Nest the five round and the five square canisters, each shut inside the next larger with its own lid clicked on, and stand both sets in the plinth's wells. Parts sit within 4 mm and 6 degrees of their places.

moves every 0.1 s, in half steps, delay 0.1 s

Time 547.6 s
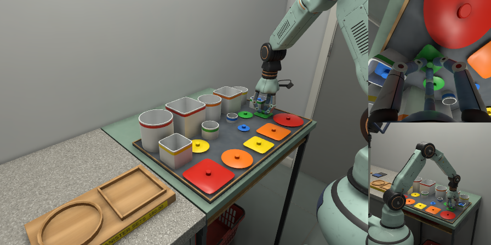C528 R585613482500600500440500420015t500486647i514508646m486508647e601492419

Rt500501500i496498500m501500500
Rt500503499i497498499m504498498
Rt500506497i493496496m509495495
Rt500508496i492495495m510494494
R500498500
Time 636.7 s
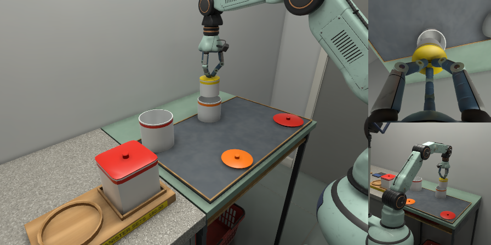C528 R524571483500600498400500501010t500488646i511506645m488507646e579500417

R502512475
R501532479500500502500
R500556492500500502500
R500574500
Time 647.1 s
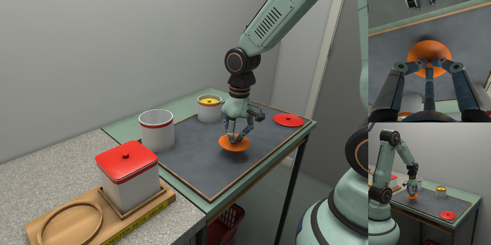C528 R538601411500600500400500500010t500487646i511506646m488506646e579477365

R474464593
R474468595
R474470595
R474470595
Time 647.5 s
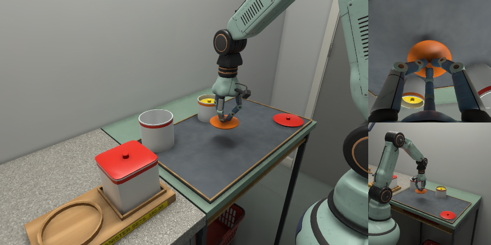C528 R531592434500600500400500500010t500487646i511506646m488506646e574481376

R474470595
R472470596
R474470595
R474470595
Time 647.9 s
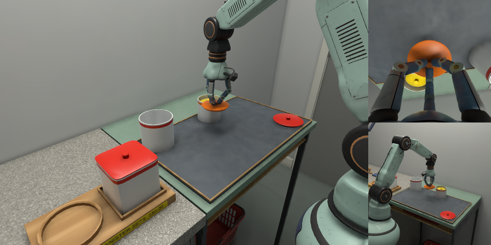C528 R525586455500600499400500500010t500487646i511506646m488506646e568488388

R473474598
R472480596
R476496586
R480510575
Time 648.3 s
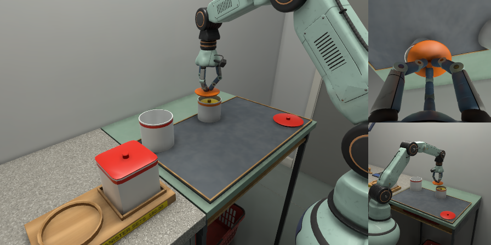C528 R520581473500600500400500500010t500487646i511506646m488506646e564497398

R487524547
R493530522
R498520507
R499508502
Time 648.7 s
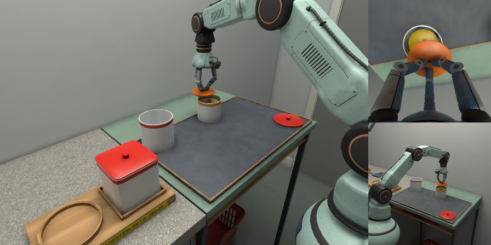C528 R517586482500600500400500500010t500487646i511506646m488506646e560507408

hold
hold
hold
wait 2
R518502489
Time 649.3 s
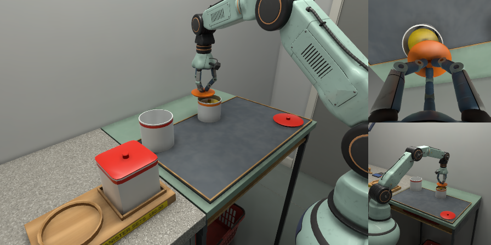C528 R517587482500600500400500500010t500487646i511506646m488506646e560508408

R532508482
R533514483500502500500
R524522490498502499500
R511524495
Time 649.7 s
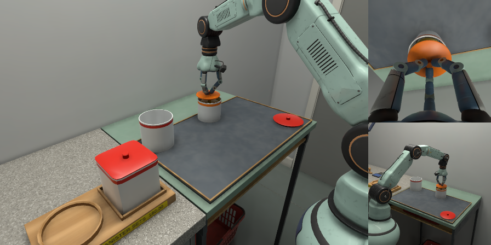C528 R523589479500600500400500501010t500487646i511506646m488506646e563504405

R501520498
R500520498
R500520500
R500520500t500510495m511493494
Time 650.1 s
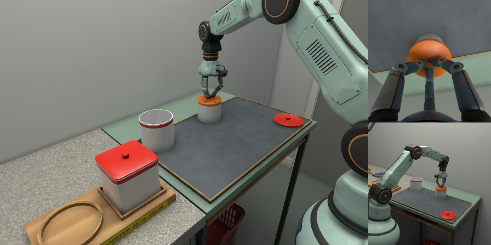C528 R524593479500600500400500501010t500487646i511506646m488506646e563504406

R500520500
Rt500509496m513493493
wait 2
R500506500t500513493i482490488m518490488
R500496500t500515491i479488486m521488486
R500486500
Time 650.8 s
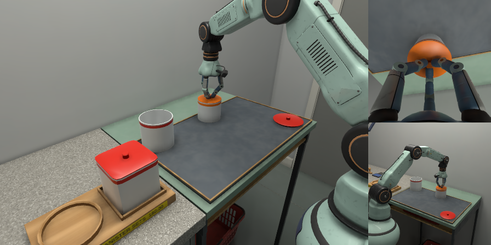C528 R524593479500600499400500501010t500487645i511506646m489506646e563504406

R500476500
R497458497
R492442494
R482424484
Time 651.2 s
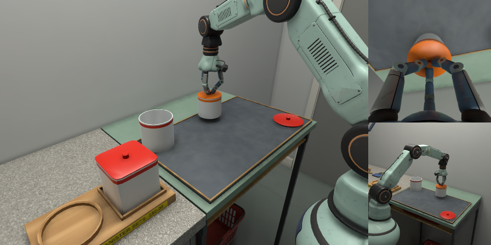C528 R524587478500600499400500501009t500487645i511506646m489506646e563503405

R468418473
R452424458
R441440447
R431454439
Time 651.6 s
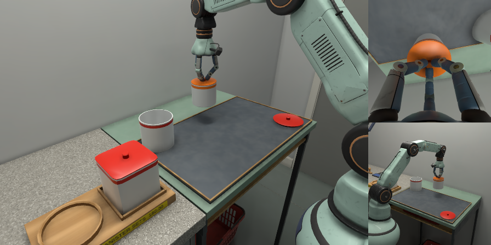C528 R514569470500600500400500501009t500487645i511506646m489506646e561498397

R424466435
R419472432
R421476433
R423476433
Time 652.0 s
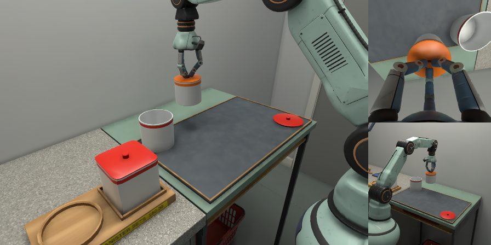C528 R499563457501600500400501501009t500487645i511506646m489506646e557496392

R421476431
R421478431
R421482431
R429492439
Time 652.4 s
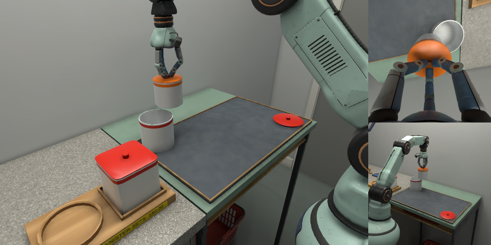C528 R479558440501600500400501501009t500487645i511506646m489506646e548499386

R442502449499500502500
R460512465
R479516481
R492512492
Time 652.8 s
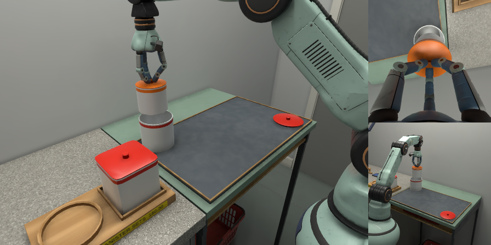C528 R470559432500600499400500501009t500487645i511506646m489506646e543501384

hold
R500500500
hold
hold
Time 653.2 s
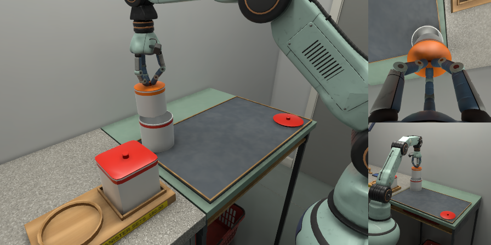C528 R470561431500600499400500501009t500487645i511506646m489506646e543501384

hold
hold
R511504493500500502500
R522512488501500504500
R518530491
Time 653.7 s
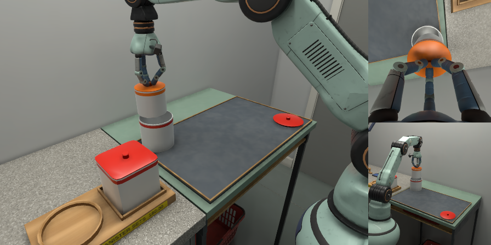C528 R470561431500600499400500501009t500487645i511506646m489506646e544500383

R510550498
R500566500
R498572500
R500574500
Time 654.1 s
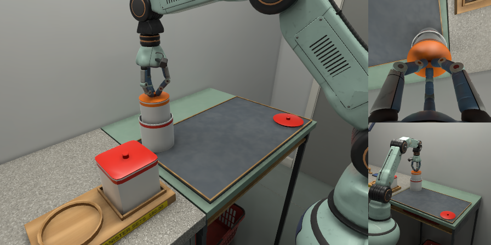C528 R473572429498600500400498501009t500487645i511506646m489506646e546497382

R502572500
R500562500
R500548500
R500532500
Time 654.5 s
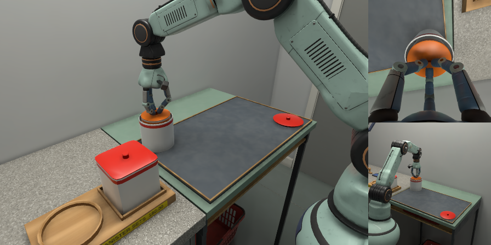C528 R473589429499600500400499501009t500487645i511506646m489506646e543501384

R500516500
R500506500
hold
hold
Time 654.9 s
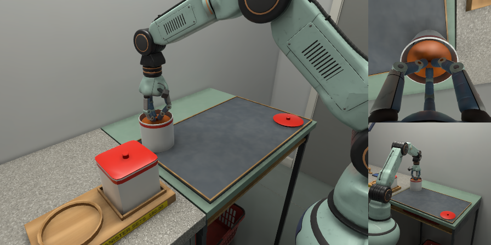C528 R473592429498600500400498501010t500487646i511506646m488506646e543501384

Rt500508497i489494494m511494494
Rt500500501i499500500m501500500
R500502500t500498500i502501500m498501500
Rt500497499i502501499m498501499
Ri502501499m498501499
hold
Rt500501500
Rt500501500
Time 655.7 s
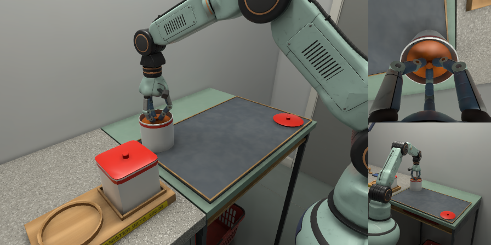C528 R473593429498600500400498501017t500484645i514508646m485508645e543501384

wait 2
Rt500499501i501501501m499500501
R500498500
R500488500t500499500
R502474501
R513460503t500499500i501500500m500501500
R531452507t500498501i501501500
